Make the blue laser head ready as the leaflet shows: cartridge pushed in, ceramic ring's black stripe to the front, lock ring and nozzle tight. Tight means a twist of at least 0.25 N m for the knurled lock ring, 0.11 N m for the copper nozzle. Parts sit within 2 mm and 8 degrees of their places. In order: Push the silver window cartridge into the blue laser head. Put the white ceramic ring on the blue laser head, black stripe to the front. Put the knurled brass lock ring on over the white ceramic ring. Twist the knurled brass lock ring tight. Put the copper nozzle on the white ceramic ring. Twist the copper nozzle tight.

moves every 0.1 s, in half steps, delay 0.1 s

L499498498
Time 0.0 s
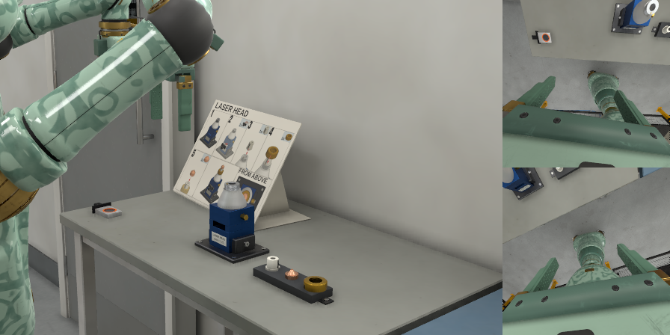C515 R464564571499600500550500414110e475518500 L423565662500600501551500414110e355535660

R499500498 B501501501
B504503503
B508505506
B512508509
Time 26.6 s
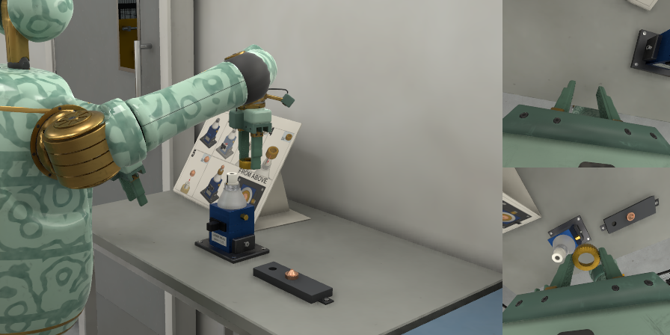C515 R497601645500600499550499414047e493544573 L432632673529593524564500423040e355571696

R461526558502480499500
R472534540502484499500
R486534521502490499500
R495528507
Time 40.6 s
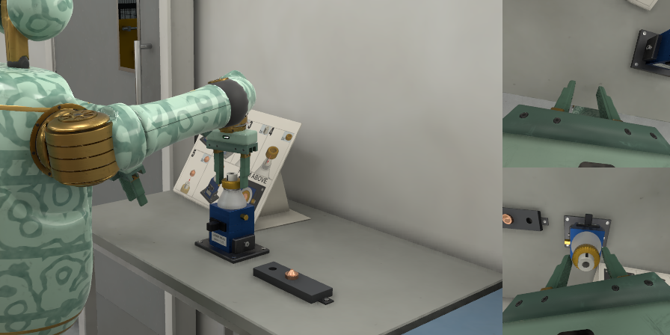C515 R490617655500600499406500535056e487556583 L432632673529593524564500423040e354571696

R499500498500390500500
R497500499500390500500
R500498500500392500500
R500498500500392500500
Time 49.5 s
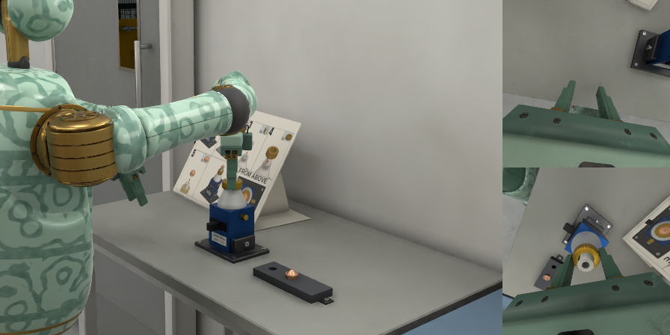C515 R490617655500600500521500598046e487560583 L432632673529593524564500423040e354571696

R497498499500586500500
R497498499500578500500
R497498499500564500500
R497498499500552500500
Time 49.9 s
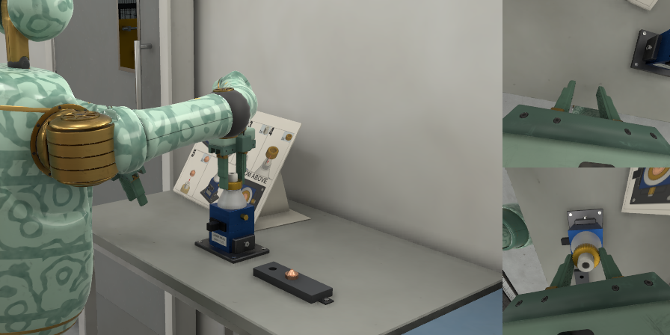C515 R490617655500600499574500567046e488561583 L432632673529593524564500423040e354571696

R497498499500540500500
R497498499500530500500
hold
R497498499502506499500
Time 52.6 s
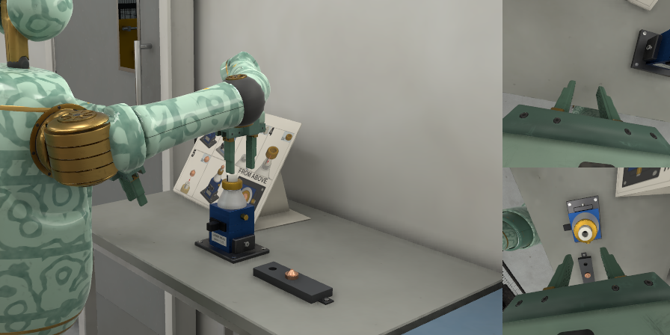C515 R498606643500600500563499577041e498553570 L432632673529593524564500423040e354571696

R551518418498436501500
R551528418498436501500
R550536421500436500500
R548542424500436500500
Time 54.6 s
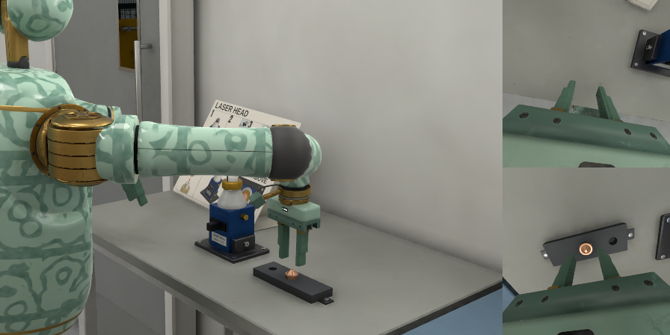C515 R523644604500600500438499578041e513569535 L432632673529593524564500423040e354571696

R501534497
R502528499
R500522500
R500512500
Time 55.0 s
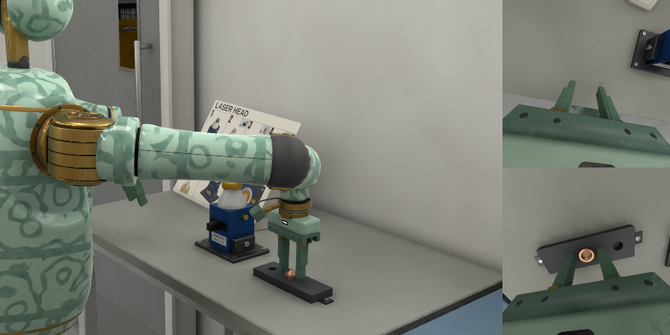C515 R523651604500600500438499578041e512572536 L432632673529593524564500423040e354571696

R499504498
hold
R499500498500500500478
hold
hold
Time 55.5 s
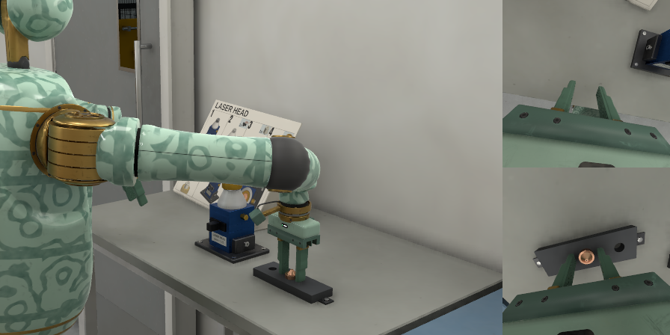C515 R523651604500600500438500578027e512573536 L432632673529593524564500423040e354571696

hold
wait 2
R498482501499498498490
R498466501499494498500
R498452501500482500500
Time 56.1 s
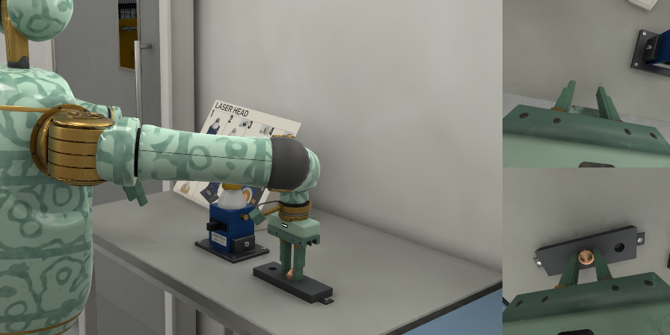C515 R523649604500600500437500577027e512571536 L432632673529593524564500423040e354571696

R497444504500468500500
R492430511500454500500
R485420519498444501500
R480416527498440501500
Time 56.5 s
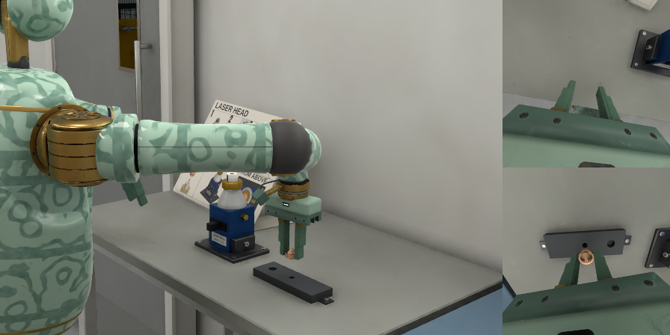C515 R522635606500600500417500556027e512562537 L432632673529593524564500423040e354571696

R476418536500440500500
R470424546500438500500
R467432552500438500500
R461440558500438500500
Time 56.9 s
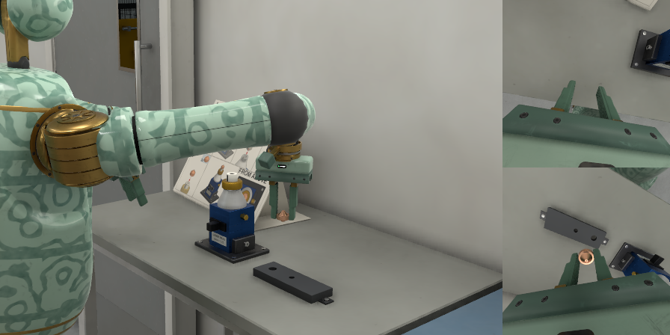C515 R516618615500600500401500513027e510551545 L432632673529593524564500423040e354571696

R456446562500438500500
R455454568500438500500
R454462570500436500500
R451470574500438500500
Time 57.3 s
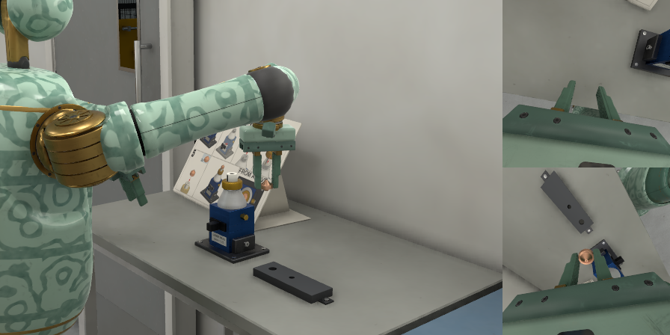C515 R507607629500600500406499465027e503545559 L432632673529593524564500423040e354571696

R450478575500438500500
R453486573502440499500
R456494567502444499500
R462502557502454499500
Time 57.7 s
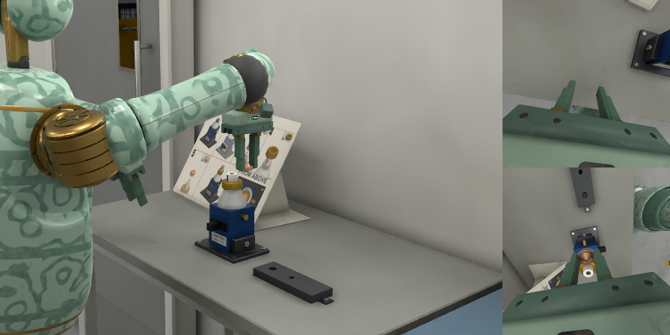C515 R496603646500600499432499427027e491544576 L432632673529593524564500423040e354571696

R470508546502464499500
R479512529500480500500
R489514517500494500500
R495510507
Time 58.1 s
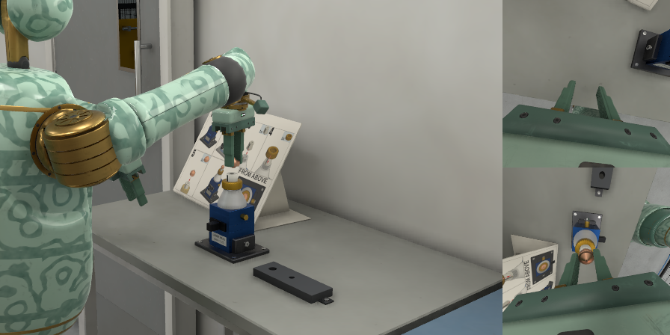C515 R490605654500600499450499414027e484547583 L432632673529593524564500423040e354571696

hold
hold
hold
hold
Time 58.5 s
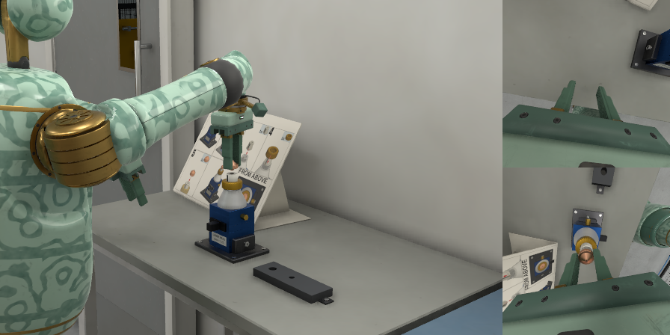C515 R490606655500600499450500414027e484548583 L432632673529593524564500423040e354571696

R499502498
R501504497
R501506497
R500508500
R500510500
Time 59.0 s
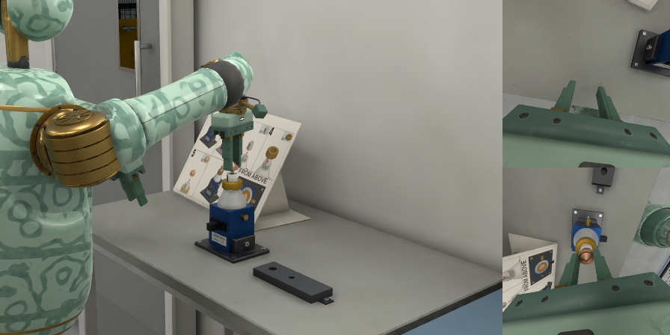C515 R490607655500600499450500414027e485549583 L432632673529593524564500423040e354571696

R499508498
hold
R500502500
hold
hold
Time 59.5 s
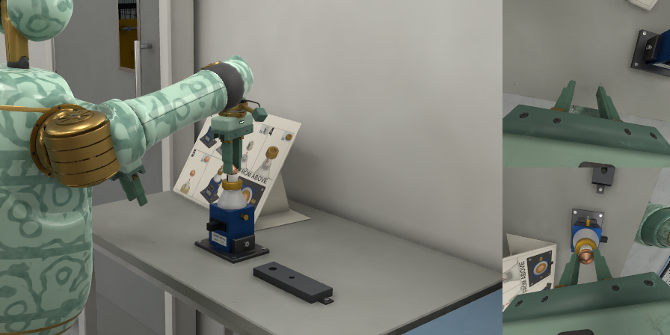C515 R490608655500600499450499414027e485549583 L432632673529593524564500423040e354571696

R500502500502546499500
R500502500502592499500
R500500500502608499500
R500500500500610500500
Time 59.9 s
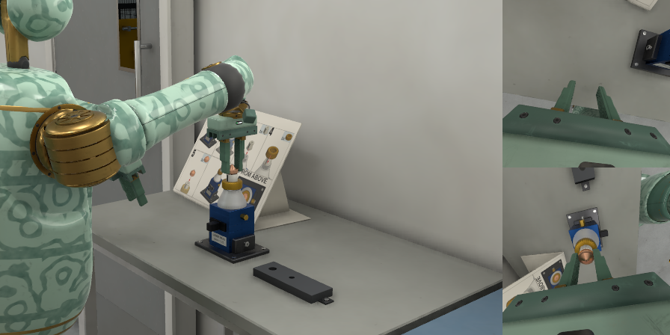C515 R490608655500600500412500453027e485550583 L432632673529593524564500423040e354571696

R500500500500610500500
R500500500502608499500
R500500500502608499500
R500500500500608500500
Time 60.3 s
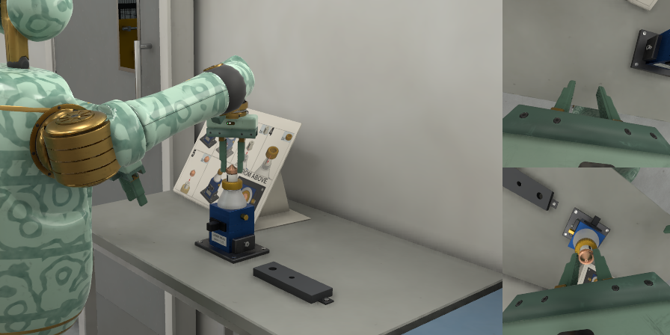C515 R490608655500600500406500533027e486550583 L432632673529593524564500423040e354571696

R500500500500610500500
R501500502499610498500
R501500502500610500500
R503500501500610500500
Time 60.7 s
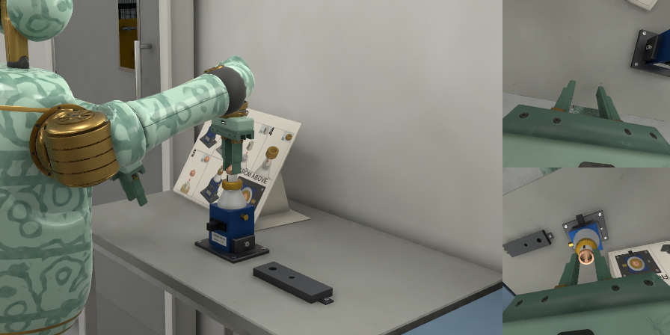C515 R490609655500600500462500593027e486551583 L432632673529593524564500423040e354571696

R503500501500608500500e503512501
R503498501500608500500
R503498501500610500500
R503498501500610500500
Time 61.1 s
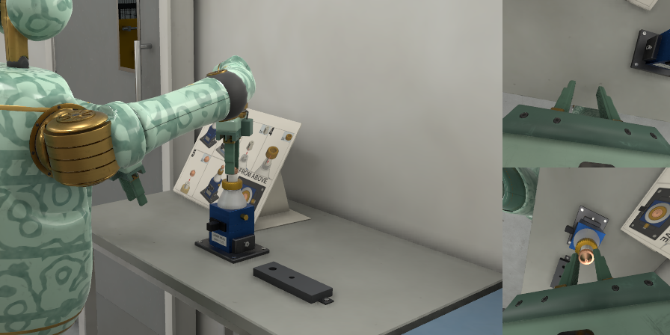C515 R490609655500600500543500590027e486553583 L432632673529593524564500423040e354571696

R502498499500608500500
R502498499500608500500
R502498499500610500500
R502498499500604500500
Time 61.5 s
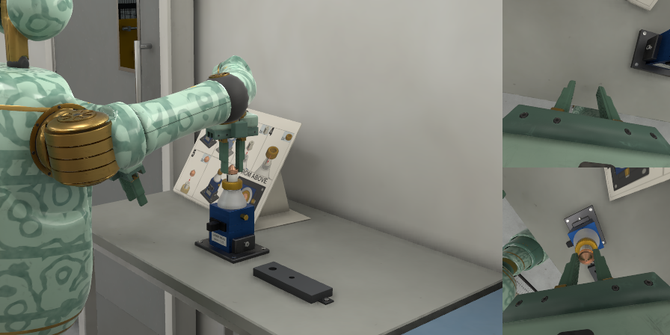C515 R490609655500600500596500529027e487555583 L432632673529593524564500423040e354571696

R502498499500568500500
R502498499500530500515
R502498499500510500510
hold
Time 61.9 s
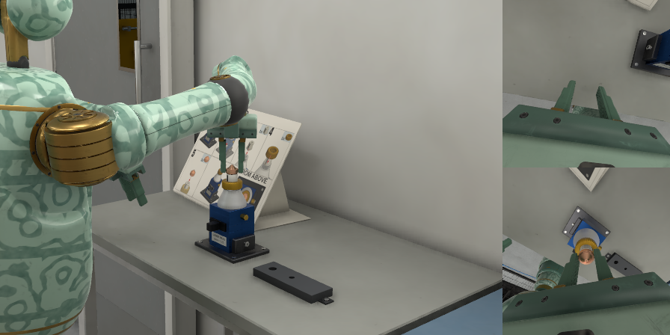C515 R490609655500600500600500496042e487555583 L432632673529593524564500423040e354571696

hold
R499498498500492500500
R499498498500454500500
R500500500500412500500
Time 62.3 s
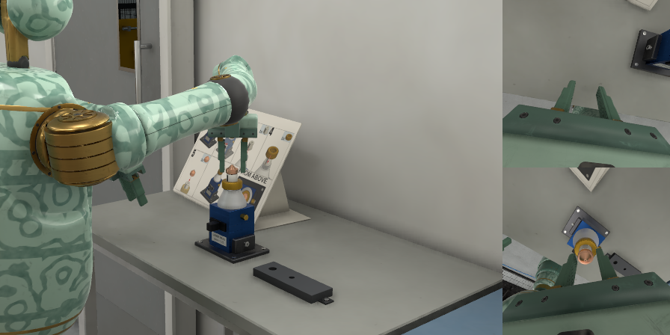C515 R490608655500600500599500511037e487555583 L432632673529593524564500423040e354571696

R498500501500394500500
R497498499500392500500
R499498498499390498500
R499498498500390500500
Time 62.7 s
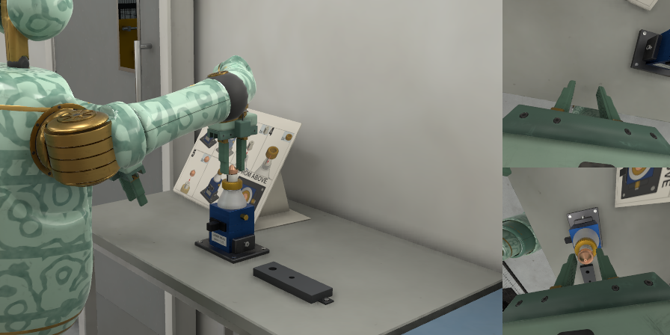C515 R490608655500600500560500580037e486553583 L432632673529593524564500423040e354571696

R499500498500392500500
R500500500500392500500
R500498500500392500500
R500498500500390500500
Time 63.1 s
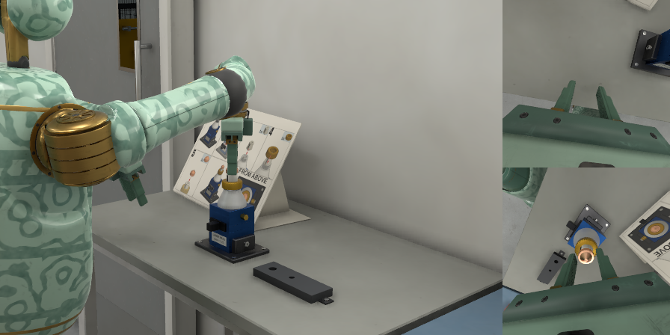C515 R490609655500600500481500598037e486551583 L432632673529593524564500423040e354571696

R499500498500390500500
R499500498500392500500
R499498498500392500500
R500498500500392500500
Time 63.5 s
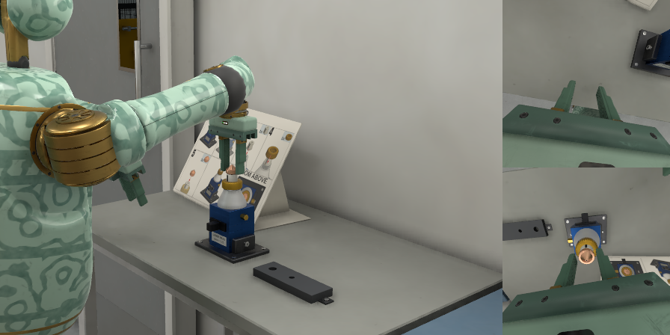C515 R490609655500600499414501551037e485550583 L432632673529593524564500423040e354571696

R500498500501390502500
R499498498501392502500
R499500498500392500500
R499500498500390500500
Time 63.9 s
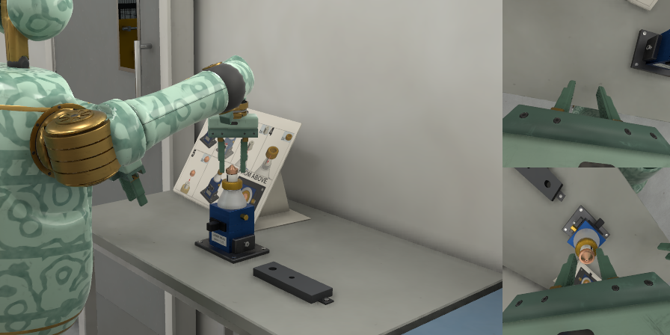C515 R490609655500600500404500471037e485549583 L432632673529593524564500423040e354571696

R500498500500392500500
R500498500500392500500
R499500498500390500500
R499500498500390500500
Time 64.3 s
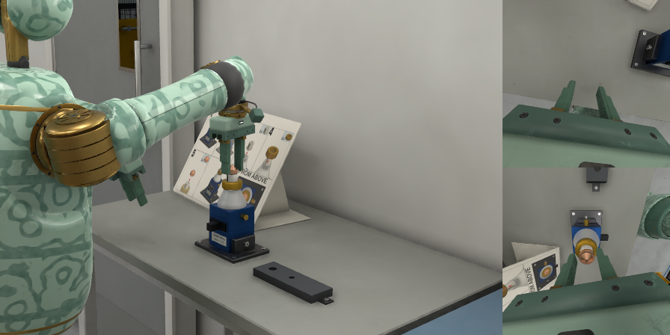C515 R490609655500600500458500409037e485548583 L432632673529593524564500423040e354571696

R500498500500392500500
R500498500500392500500
R499498498500392500500
R499498498498398501500
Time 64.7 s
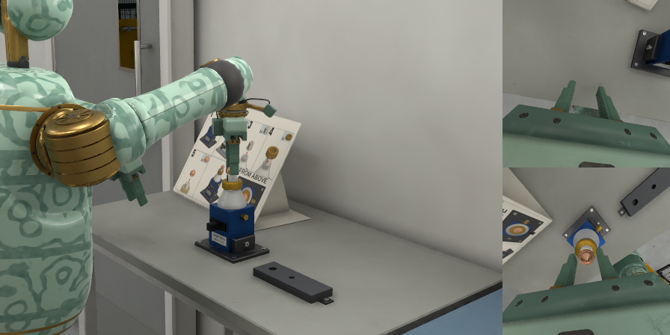C515 R490608655500600500539500408037e485548583 L432632673529593524564500423040e354571696

R499500498498432501500
R500500500500470500500
R500500500500490500500
hold
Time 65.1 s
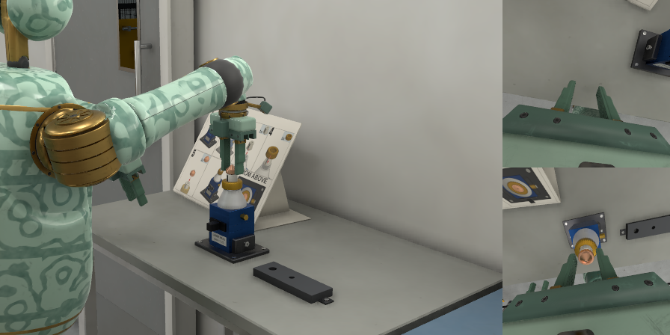C515 R490609655500600500567500426037e484548583 L432632673529593524564500423040e354571696

hold
R499498498500500500482
hold
hold
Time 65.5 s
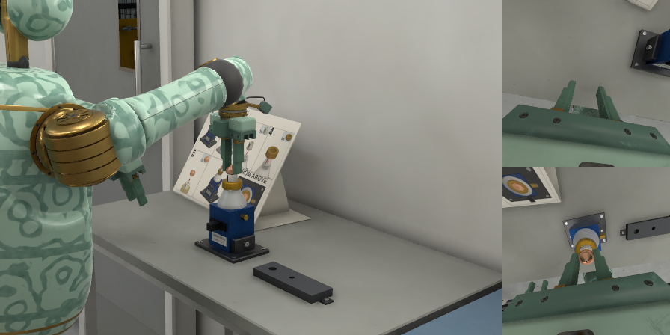C515 R490609655500600500567500426027e484548583 L432632673529593524564500423040e354571696

hold
R499498498500508500500
R499498498500548500500
R499498498500588500500
R499498498500606500500e504506495
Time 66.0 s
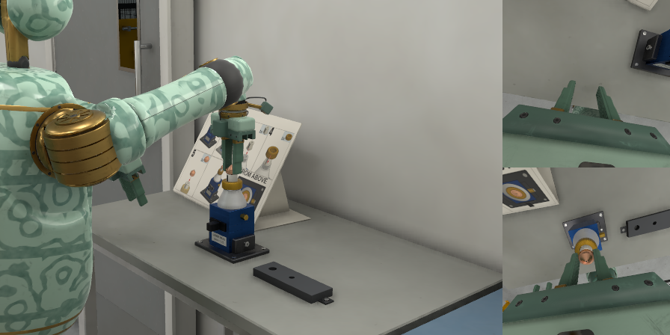C515 R490609655500600500546500411027e484548583 L432632673529593524564500423040e354571696

R499498498502608499500
R499498498500608500500
R500498500500608500500
R500498500500608500500
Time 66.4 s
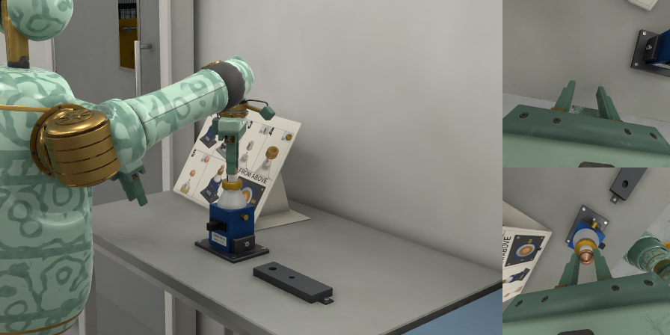C515 R490609655500600500466500406027e485549583 L432632673529593524564500423040e354571696

R500498500500610500500
R500498500500610500500
R500498500499610498500
R500498500499608498500
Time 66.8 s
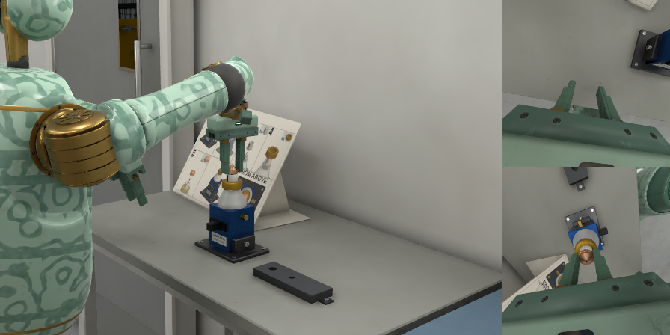C515 R490609655500600500407500463027e485550583 L432632673529593524564500423040e354571696

R500498500500608500500
R501498502502608499500
R501498502501610497500e503510501
R501498502500610500500
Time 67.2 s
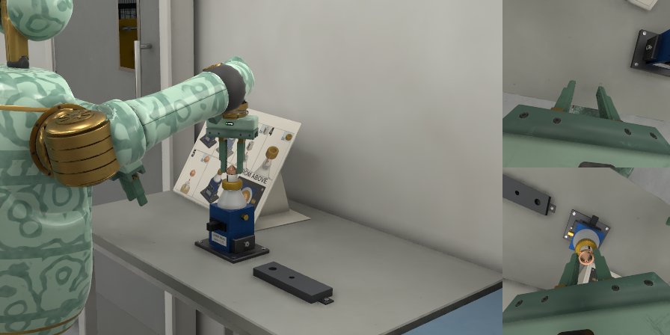C515 R490609655500600500410500543027e486551583 L432632673529593524564500423040e354571696

R503498501502610499500
R503498501501608497500
R503498501500608500500
R503498501500608500500
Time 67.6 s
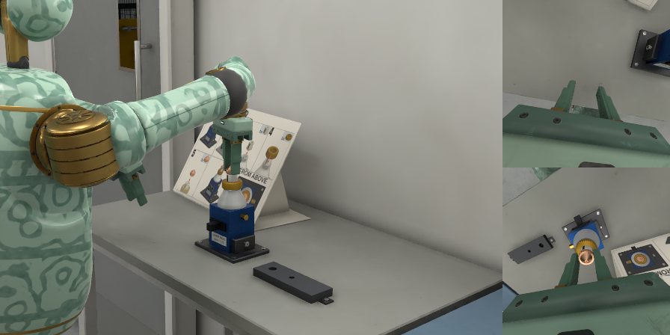C515 R490609655500600500472500596027e486552583 L432632673529593524564500423040e354571696

R503498501499608498500
R503498501499610498500
R502498499499610498500
R502498499500608500500
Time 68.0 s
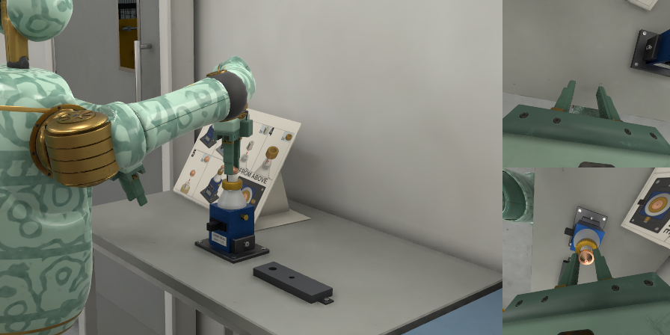C515 R490609655500600500553500585027e487553583 L432632673529593524564500423040e354571696

R502498499500608500500
R502498499500610500500
R502498499500602500500
R502498499500562500500
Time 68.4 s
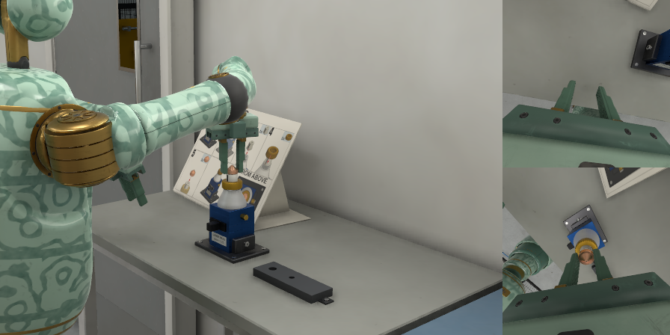C515 R490609655500600500598500519027e487555583 L432632673529593524564500423040e354571696

R502498499500522500500
hold
hold
R502498499500498500515
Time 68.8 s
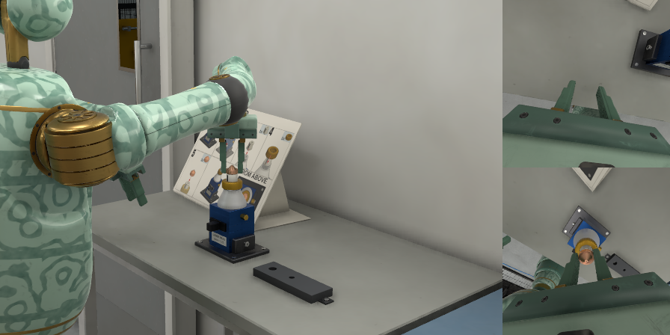C515 R490609655500600500600500500027e487555583 L432632673529593524564500423040e354571696

R502498499500498500510
hold
hold
R497498499500492500500
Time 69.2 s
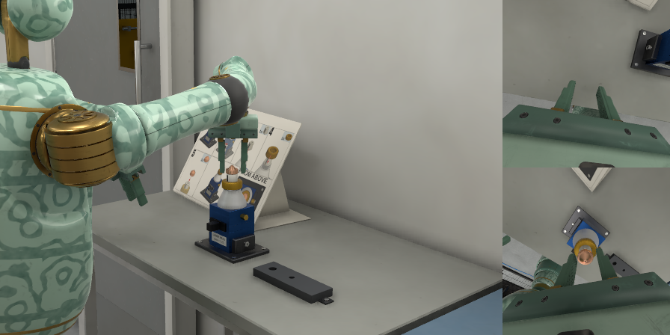C515 R490609655500600500600500501037e487555583 L432632673529593524564500423040e354571696

R499498498500454500500
R499500498500412500500
R499500498500394500500
R499498498500392500500
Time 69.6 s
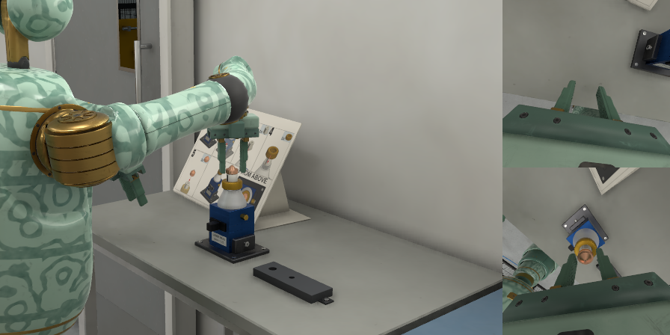C515 R490609655500600500589500545037e487554583 L432632673529593524564500423040e354571696

R497498499500392500500
R500500500502392499500
R500500500502390499500
R499498498500390500500
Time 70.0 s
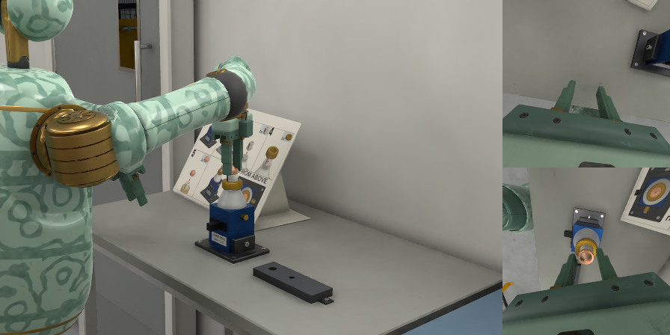C515 R490609655500600500527500596037e486552583 L432632673529593524564500423040e354571696

R499498498500392500500
R500498500500392500500
R500500500500390500500
R497500499500390500500
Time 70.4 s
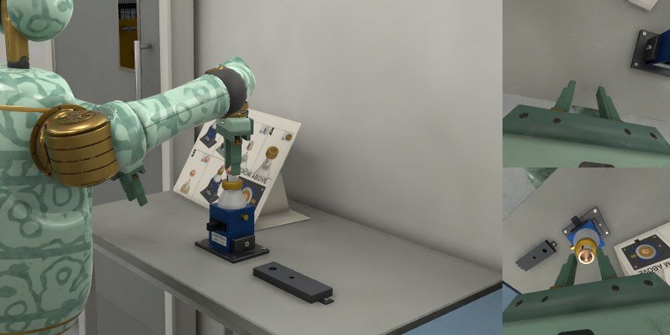C515 R490609655500600500447500585037e486551583 L432632673529593524564500423040e354571696

R499498498500392500500
R499498498500392500500
R500498500502392499500
R500500500502390499500
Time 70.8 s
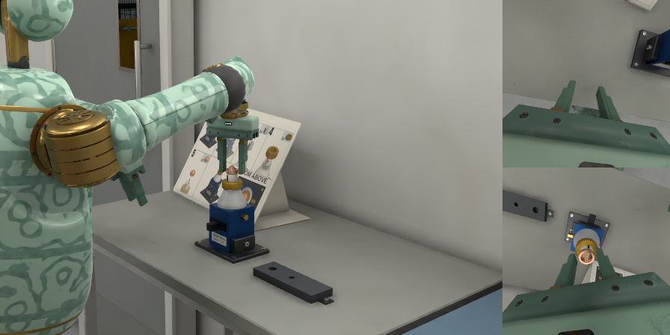C515 R490609655500600500402500517037e485550583 L432632673529593524564500423040e354571696

R499500498500390500500
R499498498498392501500
R500498500500392500500
R500500500500392500500
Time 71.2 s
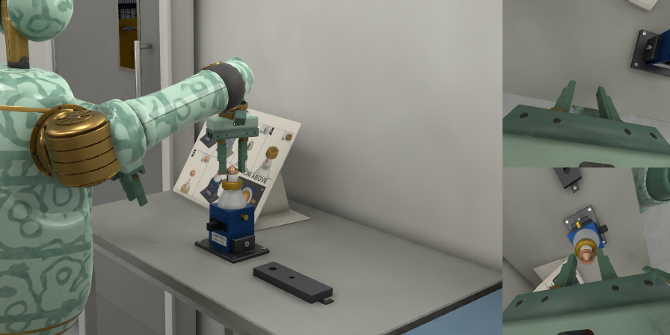C515 R490609655500600500421500438037e485549583 L432632673529593524564500423040e354571696

R501500497500390500500
R499498498500392500500
R499498498500392500500
R497498499500390500500
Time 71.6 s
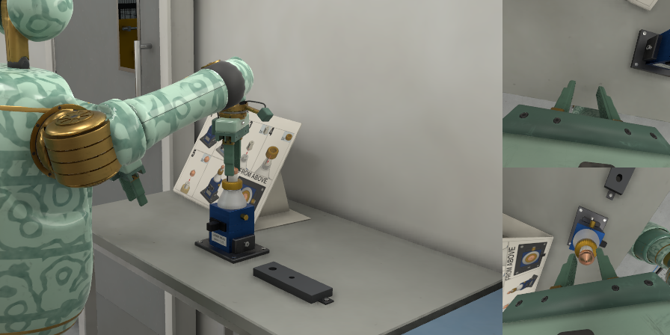C515 R490609655500600500493500400037e485548583 L432632673529593524564500423040e354571696

R500498500498392501500
R500500500498398501500
R499500498500432500500
R499498498500470500500
